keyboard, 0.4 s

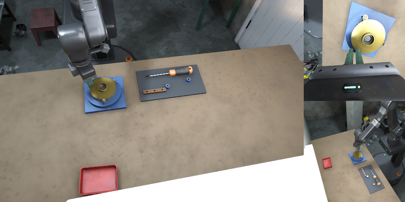R -203 678 443, 0 100 0, 53 0 -85, 8. Base. Camera 750, 5 88 47, 100 -6 0

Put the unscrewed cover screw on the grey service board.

> a1 r4 s1 q51 x7
